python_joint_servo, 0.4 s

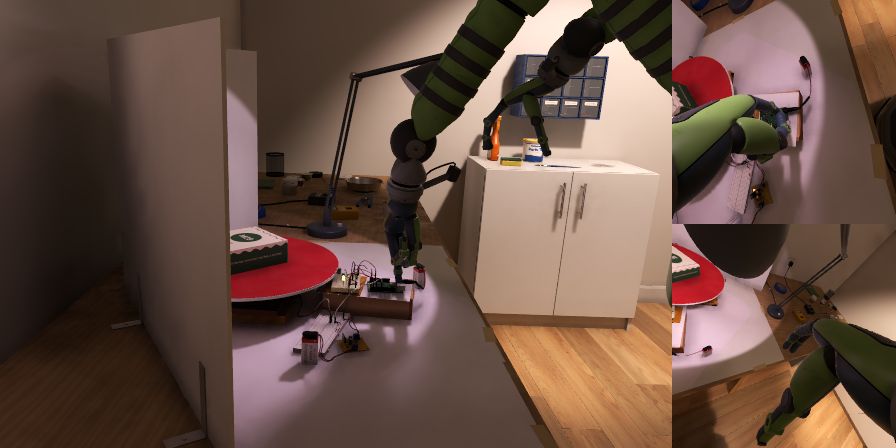R joints -59 32 -16 111 -56 38 85, 511 103 306, 0 0 -100, 100 0 0, 118, tips 15 -28 141, 23 110 144, 6 110 144. L joints 4 32 -29 111 20 24 -70, 501 460 94, -37 16 -91, -84 36 40, 0, tips 35 -91 108, 30 -119 144, 5 -30 68. Torso joints 483. Camera -89 1232 454, 69 -68 -26, -69 -72 3
right.servo_j([-1.035, 0.551, -0.272, 1.933, -0.977, 0.665, 1.490])
right.gripper.move(0.118)
right.move_thumb(0.015, -0.028, 0.141)
right.move_index(0.023, 0.110, 0.144)
right.move_middle(0.006, 0.110, 0.144)
left.servo_j([0.074, 0.553, -0.514, 1.938, 0.344, 0.417, -1.215])
left.gripper.move(0.000)
left.move_thumb(0.035, -0.091, 0.108)
left.move_index(0.030, -0.119, 0.144)
left.move_middle(0.005, -0.030, 0.068)
torso.move(0.483)

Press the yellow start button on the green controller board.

right.servo_j([-1.035, 0.552, -0.272, 1.932, -0.976, 0.665, 1.489])
left.servo_j([0.081, 0.558, -0.508, 1.938, 0.347, 0.412, -1.219])
left.move_thumb(0.036, -0.091, 0.108)
